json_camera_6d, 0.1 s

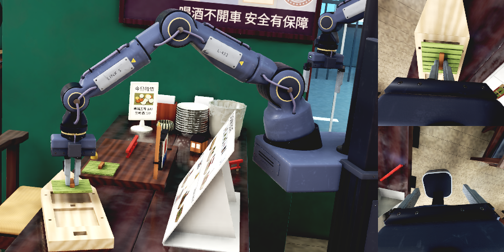R 447 -126 2062, -8 96 26, 97 1 26, 110. L -307 142 1604, -8 96 25, 96 1 28, 11. Base. Camera 1433, 8 -96 -26
{"right": {"position": [0.447, -0.126, 2.062], "rotation": [-0.248, -0.269, 0.930, 0.965, 0.013, 0.261], "gripper": 0.110}, "left": {"position": [-0.307, 0.142, 1.604], "rotation": [-0.272, -0.266, 0.925, 0.959, 0.006, 0.284], "gripper": 0.011}, "base": [0.000, 0.000, 0.000]}

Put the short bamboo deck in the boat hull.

{"right": {"position": [0.448, -0.126, 2.062], "rotation": [-0.248, -0.270, 0.930, 0.965, 0.014, 0.261], "gripper": 0.110}, "left": {"position": [-0.308, 0.150, 1.606], "rotation": [-0.271, -0.266, 0.925, 0.959, 0.008, 0.283], "gripper": 0.000}, "base": [0.000, 0.000, 0.000]}
